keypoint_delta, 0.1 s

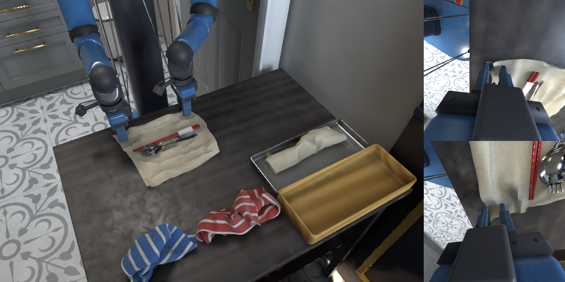R -294 775 697, 0 100 0, 47 0 -88, 24. L -98 777 813, 0 100 0, 46 1 -89, 24. Base. Camera 790, 0 76 65, 100 1 0

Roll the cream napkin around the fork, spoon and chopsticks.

R500502500 L500506500498499504502499496 B500500500
